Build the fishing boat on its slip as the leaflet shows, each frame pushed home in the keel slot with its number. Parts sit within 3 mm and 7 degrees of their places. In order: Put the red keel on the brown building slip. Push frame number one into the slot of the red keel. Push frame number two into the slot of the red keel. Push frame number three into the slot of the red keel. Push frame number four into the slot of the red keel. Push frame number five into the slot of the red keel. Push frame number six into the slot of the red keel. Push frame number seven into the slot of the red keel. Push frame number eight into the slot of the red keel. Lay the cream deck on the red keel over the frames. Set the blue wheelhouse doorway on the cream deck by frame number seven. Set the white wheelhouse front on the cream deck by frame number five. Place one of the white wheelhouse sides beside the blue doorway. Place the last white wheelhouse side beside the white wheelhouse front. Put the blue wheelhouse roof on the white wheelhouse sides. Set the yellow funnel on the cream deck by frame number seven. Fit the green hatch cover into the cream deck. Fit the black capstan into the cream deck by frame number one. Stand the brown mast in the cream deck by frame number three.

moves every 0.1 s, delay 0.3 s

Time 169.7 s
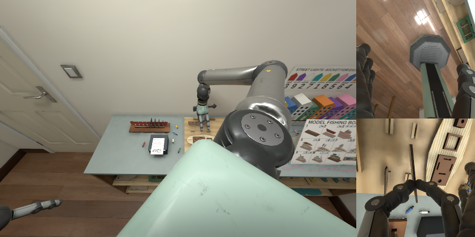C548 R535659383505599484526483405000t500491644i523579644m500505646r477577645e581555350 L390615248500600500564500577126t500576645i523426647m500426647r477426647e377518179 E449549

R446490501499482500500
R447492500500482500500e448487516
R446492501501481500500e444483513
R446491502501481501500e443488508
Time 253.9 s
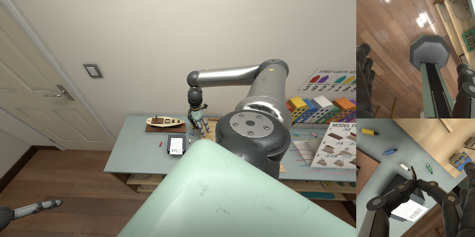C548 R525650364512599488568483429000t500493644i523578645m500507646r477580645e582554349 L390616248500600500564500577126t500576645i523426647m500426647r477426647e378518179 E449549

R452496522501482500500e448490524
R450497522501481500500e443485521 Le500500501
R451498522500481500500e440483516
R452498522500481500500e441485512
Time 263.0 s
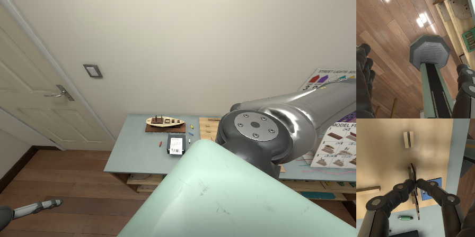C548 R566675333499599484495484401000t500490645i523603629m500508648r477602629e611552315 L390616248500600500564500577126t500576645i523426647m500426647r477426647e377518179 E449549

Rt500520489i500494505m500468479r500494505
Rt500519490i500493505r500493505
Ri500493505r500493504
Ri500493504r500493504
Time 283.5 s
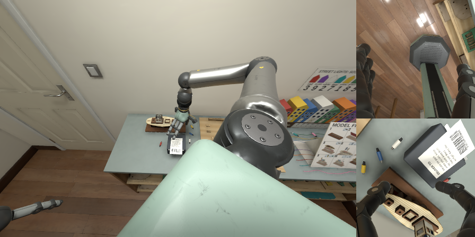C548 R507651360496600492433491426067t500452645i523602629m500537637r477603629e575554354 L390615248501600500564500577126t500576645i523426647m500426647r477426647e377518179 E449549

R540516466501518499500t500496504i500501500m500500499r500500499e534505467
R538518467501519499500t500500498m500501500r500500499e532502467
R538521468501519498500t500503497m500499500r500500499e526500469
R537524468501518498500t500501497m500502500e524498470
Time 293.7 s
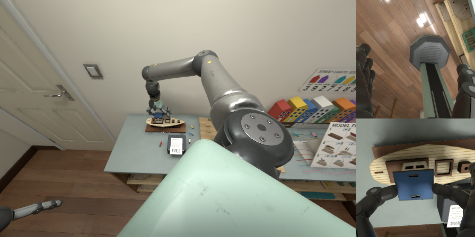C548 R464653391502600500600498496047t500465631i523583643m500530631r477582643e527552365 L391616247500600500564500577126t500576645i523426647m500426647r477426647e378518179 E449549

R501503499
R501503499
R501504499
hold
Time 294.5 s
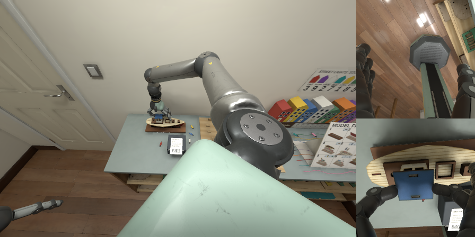C548 R465656391499600500600501496047t500465631i523583643m500530631r477582643e528553365 L391616247501600500564500577126t500576645i523426647m500426647r477426647e378518179 E449549

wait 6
R501500499
Rt500503499m500496499
Rt500501500m500499500
Rt500500501m500501500
Rt500499501
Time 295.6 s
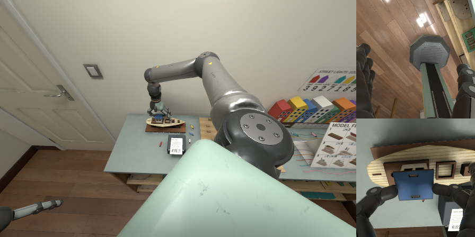C548 R465656391499600500600501496047t500465631i523583643m500530631r477582643e528553365 L391616247500600500564500577126t500576645i523426647m500426647r477426647e378518179 E449549

Rm500502500
Rt500498502
Rt500496505m500504503
Rt500495507i500506496m500507508r500507496
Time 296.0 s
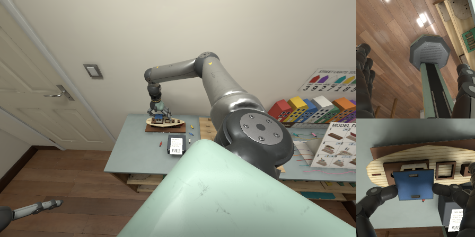C548 R465656391499600500600501496048t500465632i523583643m500531631r477582643e528553365 L391616247500600500564500577126t500576645i523426647m500426647r477426647e378518179 E449549

Rt500496506i500512492r500512492
Rt500499503i500515490m500503505r500515490
Rt500500499i500513491r500513491
Ri500509494r500509493
R500497498t500501498r500505496
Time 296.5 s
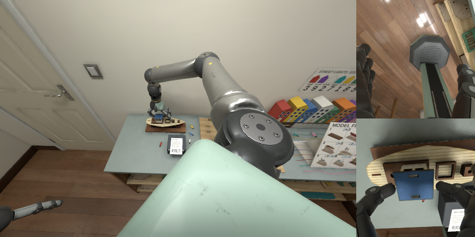C548 R465656391499600500600501496060t500460638i523588640m500538638r477588640e528553365 L391616247500600500564500577126t500576645i523426647m500426647r477426647e378518179 E449549

R500493498t500500499i500502498
R501488499r500502499
R501484499i500503498
R505483498499501500500t500503496i500503497m500497496
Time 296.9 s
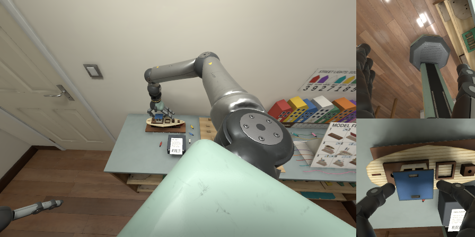C548 R465656391499600500600501496061t500460638i523602630m500539639r477600631e528553365 L391616247500600500564500577126t500576645i523426647m500426647r477426647e378518179 E449549

R514484496499503500500t500506491m500493491
R524488493500505500500t500509492m500491492
R534492491500507500500t500509495m500495497
R541495491500509500500t500499503i500498502r500499501
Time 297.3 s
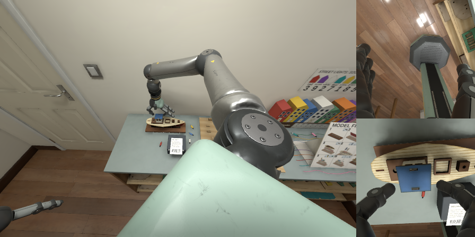C548 R466650391499600499600501495059t500461637i523601630m500538639r477603629e530551365 L391616247501600500564500577126t500576645i523426647m500426647r477426647e378518179 E449549

R547498489500510500500t500494505i500500501m500498499r500500499
R550500488499511500500t500496501
R552501488499513499500t500501497r500501499
R552503488500514499500t500504496m500497499
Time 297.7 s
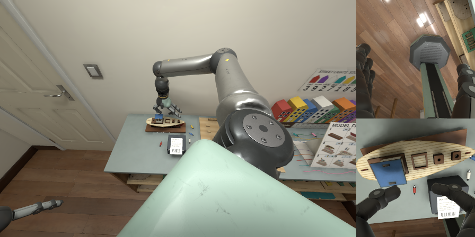C548 R479647388499600500599501485043t500469630i523602629m500530632r477602629e545550364 L391616247501600500564500577126t500576645i523426647m500426647r477426647e378518179 E449549

R553504487500514499500t500505498i500501499
R553505487499514500500m500498500
R552506487499515500500t500503500
R553507487499516499500t500503500m500498500r500499501
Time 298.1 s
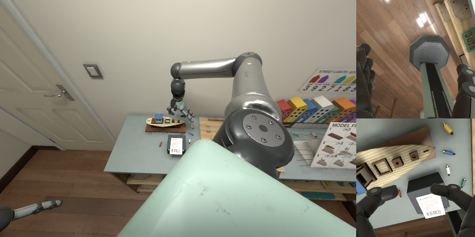C548 R501647383499600500594500467043t500467630i523601631m500528631r477603628e566552358 L391616248501600500564500577126t500576645i523426647m500426647r477426647e377518179 E449549

R552507487499515499500t500504499i500499500m500495498r500495504e536507470
R552507488500515499500t500501500i500502498m500500501r500499500e536509467
R552508487500516500500t500501500i500503497m500501500r500501499e532501469
R552509487499516500500i500503498e529490468
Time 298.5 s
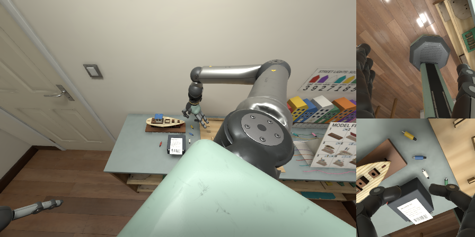C548 R524650378500600499584500446037t500470629i523601631m500526630r477603629e585554347 L390616248500600500564500577126t500576645i523426647m500426647r477426647e377518179 E449549

R553508487500516499500i500503497m500501500e525490470
R551507489500516499500i500503497e522495468
R552508488500516499500
R552509487500516499500
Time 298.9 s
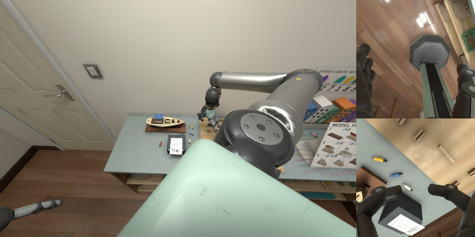C548 R547654373500600498569499428035t500472629i523600632m500525630r477602629e600554332 L390616248500600500564500577126t500576645i523426647m500426647r477426647e377518179 E449549

R553509487500516499500e516497471
R552508488500515500500e514500471
R551509488500515500500e511500474
R552509487500515500500e509499476
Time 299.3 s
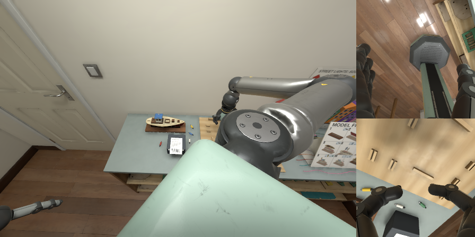C548 R567657369500600498552498415035t500472629i523602629m500525630r477603629e609551318 L390615248500600500564500577126t500576645i523426647m500426647r477426647e377518179 E449549

R552508488500514499500e508499480
R552508487500514499500e505501482
R551508488500513499500e505504485
R551508488500512500500
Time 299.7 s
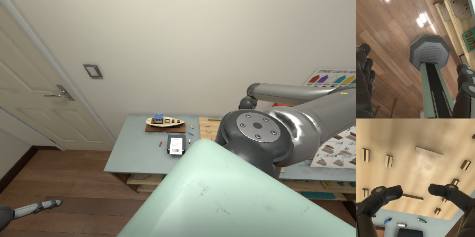C548 R589662364500600497531497405035t500472629i523603629m500525630r477603629e614552306 L390616248500600500564500577126t500576645i523426647m500426647r477426647e377518179 E449549

R548508488500511500500
R543507489500510499500
R536506491500508499500
R528504493500506499500e500506499
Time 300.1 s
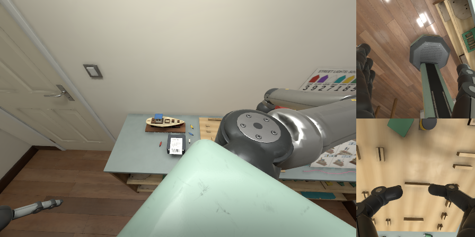C548 R615666359500600497508497400035t500472629i523603629m500525630r477603629e616552300 L390616248501600500564500577126t500576645i523426647m500426647r477426647e377518179 E449549

R518502495500504500500
R509500497500502500500
R504499498
R501499498
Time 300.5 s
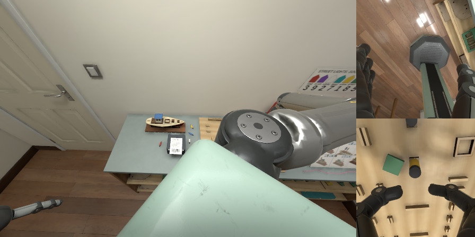C548 R631669355500600496496496400035t500472629i523603629m500525630r477603629e616554299 L390615248500600500564500577126t500576645i523426647m500426647r477426647e377518179 E449549

hold
hold
R500510499t500503500m500497500
R499520498t500505500m500495500
R499520499501500499500
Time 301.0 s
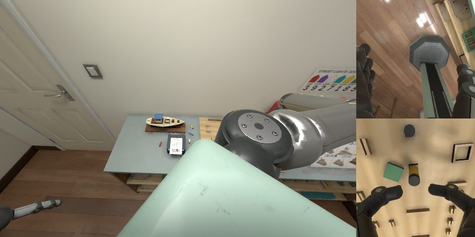C548 R634669355500600496494496400035t500472629i523603629m500525630r477603629e616554299 L390616248500600500564500577126t500576645i523426647m500426647r477426647e377518179 E449549

R500515499t500504500m500495500
R500508498m500495500
R500501498500500500500t500503500m500495500
Rt500503500m500495500
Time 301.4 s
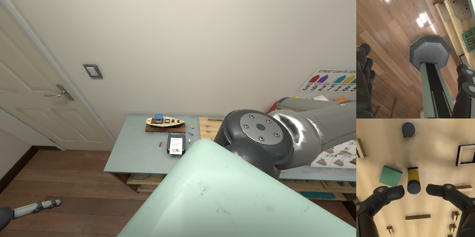C548 R633676355501600496494496400028t500476629i523603629m500522630r477603629e616558300 L390616248500600500564500577126t500576645i523426647m500426647r477426647e377518179 E449549

R500499499t500504500m500495501
Rt500504500m500495501
Rt500501499m500498499
Rt500504497i500496504m500493495r500496504
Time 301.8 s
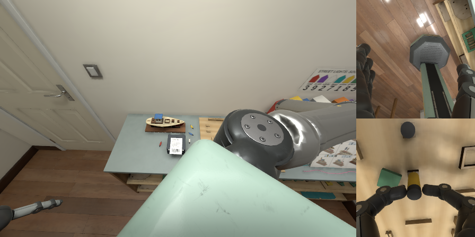C548 R633678355501600497494497400019t500479629i523603629m500516630r477603629e615559301 L390616248500600500564500577126t500576645i523426647m500426647r477426647e377518179 E449549

Rt500507495i500494505m500487491r500494505
R500498499t500508495i500494505m500486491r500494505
R500495499t500509496i500494505m500485492r500494505
R500491499i500494505r500494505
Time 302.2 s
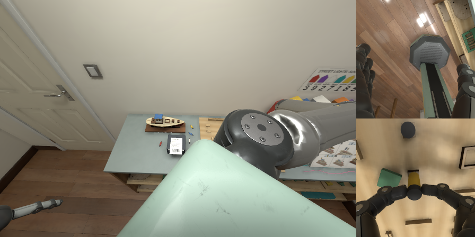C548 R633678355501600497494497400016t500480629i523603629m500515631r477603629e615559301 L390616248500600500564500577126t500576645i523426647m500426647r477426647e377518179 E449549

R500486498i500493505r500493505
R499482499i500494504r500494504e502493493
R488480501
R476480502i500495503r500495503
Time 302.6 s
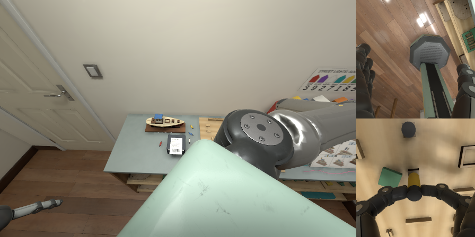C548 R633676355501600497494497400014t500481628i523595635m500513630r477595635e616558301 L390616248500600500564500577126t500576645i523426647m500426647r477426647e377518179 E449549

R465479505i500495503r500494503
R458479506
R453481507i500496502r500495502e500495502
R450483507r500495502e498500504
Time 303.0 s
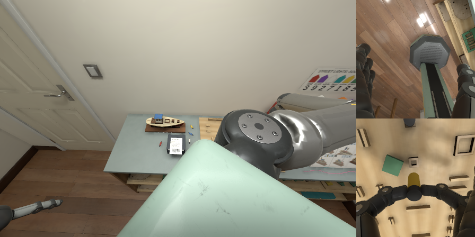C548 R628668356501600497494497400014t500481628i523589640m500513630r477589640e616554298 L390615248500600500564500577126t500576645i523426647m500426647r477426647e377518179 E449549

R448484508i500497501r500495502e498501510
R448484508i500497501r500496502e496501514
R449485508e495495520
R448486508i500496502e492490526
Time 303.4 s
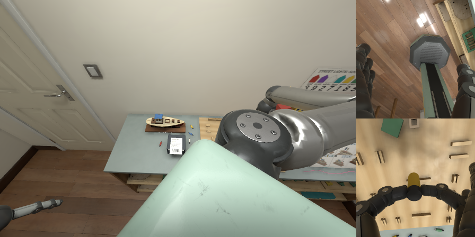C548 R608660359501600497494497400014t500481628i523583643m500513630r477581643e617551298 L390616248500600500564500577126t500576645i523426647m500426647r477426647e377518179 E449549

R449487507e490491529
R448488508e487492532
R447489508e485492534
R448489508500499500500e480494537
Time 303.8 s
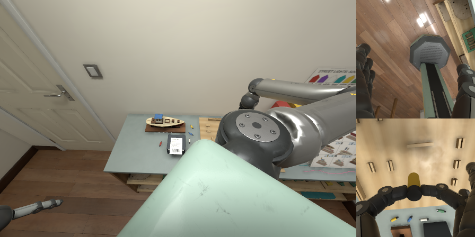C548 R585654363501600497494497400014t500481628i523580644m500513630r477578645e614549306 L390616248500600500564500577126t500576645i523426647m500426647r477426647e377518179 E449549

R448488508e479497536
R448489507e478499535
R448489508
R447490507
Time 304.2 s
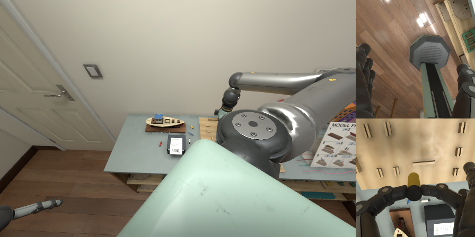C548 R562650367501600497494497400014t500481628i523577645m500513630r477578645e608546321 L390616248500600500564500577126t500576645i523426647m500426647r477426647e377518179 E449549

R447490508
R447490508
R447491508
R449491507
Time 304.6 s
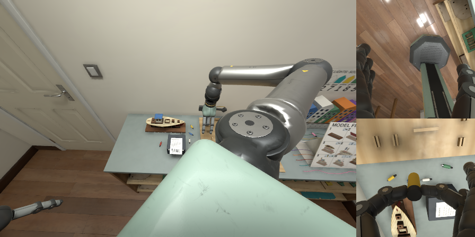C548 R539645370501600497495497400014t500481628i523577645m500513630r477577645e597548336 L390615248500600500564500577126t500576645i523426647m500426647r477426647e377518179 E449549

R456492506500499501500
R463493505e468502519 Le500500502
R467493504e469496518
R460492507e461493519 Le500499502
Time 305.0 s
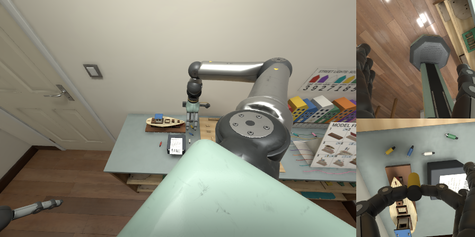C548 R516642374501600497495497400014t500481628i523577645m500513630r477577645e581553350 L390616248500600500564500577126t500576645i523426647m500426647r477426647e377518179 E449549

R453493507e452490520 Le501500501
R447492509e446485517
R446492509e445480514
R447495509e443479510
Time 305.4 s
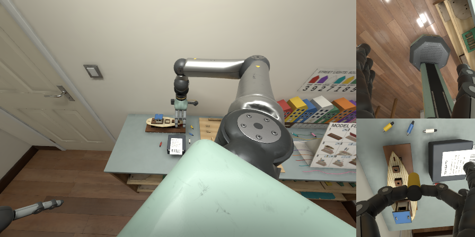C548 R502640377500600496495496400014t500481628i523577645m500513630r477577645e567553358 L390616248500600500564500577126t500576645i523426647m500426647r477426647e377518179 E449549

R448497510e439479505
R450502511
R452506511
R459513510
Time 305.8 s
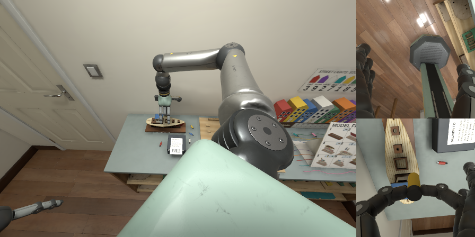C548 R477637382500600496496496400014t500481628i523577645m500513630r477577645e545545364 L391616248500600500564500577126t500576645i523426647m500426647r477426647e378518179 E449549

R467519510
R478524509
R488527507
R498524504
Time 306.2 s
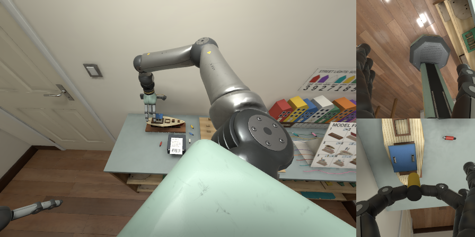C548 R456640387500600496496496400014t500481628i523577645m500513630r477577645e521542364 L391615247500600500564500577126t500576645i523426647m500426647r477426647e378517179 E449549

R503518502
R504510501m500485491
hold
hold
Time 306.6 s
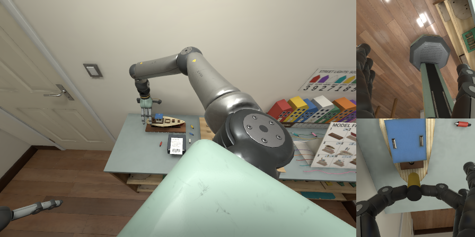C548 R450650390500600496496496400014t500481628i523577645m500513630r477577645e511549363 L391615247501600500564500577126t500576645i523426647m500426647r477426647e378517178 E449549

hold
R505501498
R509503498500499500500
R510503498
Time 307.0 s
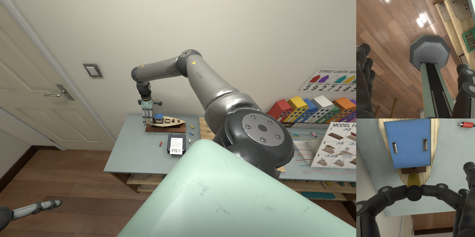C548 R450654391500600496496496400014t500481628i523577645m500513630r477577645e511550363 L391615247500600500564500577126t500576645i523426647m500426647r477426647e378517178 E449549

R508503498
R505503498
R501503499
R500503499
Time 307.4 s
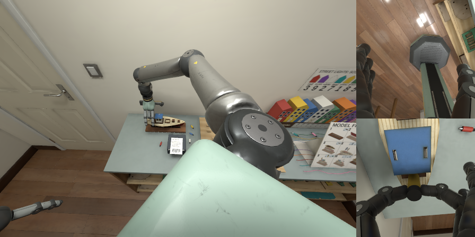C548 R452655391500600496496496400014t500481628i523577645m500513630r477577645e514551363 L391615247501600500564500577126t500576645i523426647m500426647r477426647e378517179 E449549

R500503499
R501501499
hold
hold
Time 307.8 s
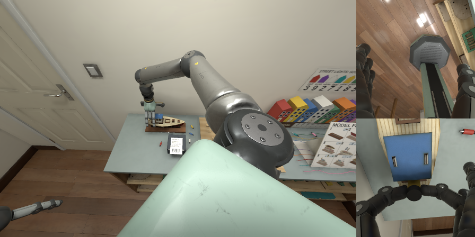C548 R454657390500600496497496400014t500481628i523577645m500513630r477577645e515552363 L391615247500600500564500577126t500576645i523426647m500426647r477426647e378517179 E449549

hold
hold
hold
hold
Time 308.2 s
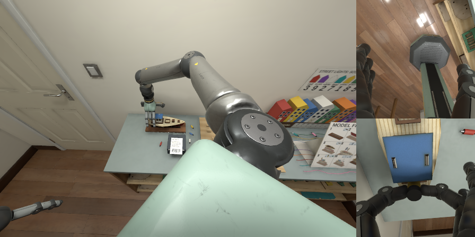C548 R454658390500600496497496400014t500481628i523577645m500513630r477577645e514552363 L391615247500600500564500577126t500576645i523426647m500426647r477426647e378517179 E449549

hold
R501502499
R501505499
hold
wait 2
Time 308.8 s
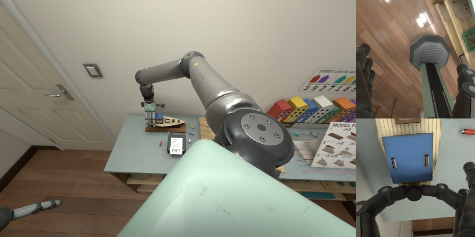C548 R454658390500600496496496400014t500481628i523577645m500513630r477577645e514552363 L391615247500600500564500577126t500576645i523426647m500426647r477426647e378517179 E449549

hold
Rt500508497m500486492
Rt500503503i500504498m500490498r500504498
Rt500487515i500512494m500511514r500512494
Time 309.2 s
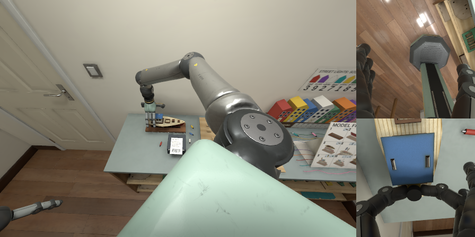C548 R454659390500600496496496400014t500481628i523577645m500513630r477577645e514553363 L391615247500600500564500577126t500576645i523426647m500426647r477426647e378517179 E449549

Rt500463519i500516491m500541520r500517490
Rt500450513i500516490m500554514r500520487
Ri500512491m500549502r500513491
Ri500510492r500509493
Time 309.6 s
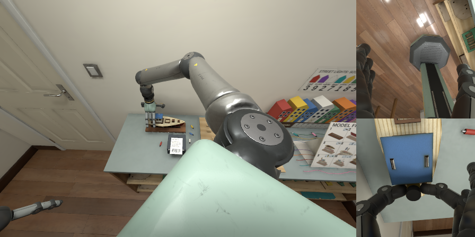C548 R454659390500600496496496400024t500475637i523585642m500517639r477585642e514553363 L391615247500600500564500577126t500576645i523426647m500426647r477426647e378517179 E449549

Rt500489497i500507494m500512497
Rt500493497
Rt500495498
hold
